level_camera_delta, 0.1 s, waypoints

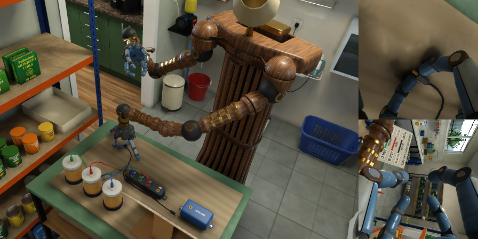R -124 829 1344, 28 23 -93, -63 -69 -36, 56, tips 0 -38 179, 38 0 179, 0 38 179, -38 0 179. L -195 1352 1298, 0 100 0, 75 0 66, 13, tips 0 16 162, 146 0 157, 0 -18 162, -146 0 158. Base. Camera 1364, 7 65 76, 99 -11 0

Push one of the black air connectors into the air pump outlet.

R500500500501500500501t500499500i500500500m500500500r500500500 L500501500500500500491t500495500i500500499m500505500r500500500 B500501500
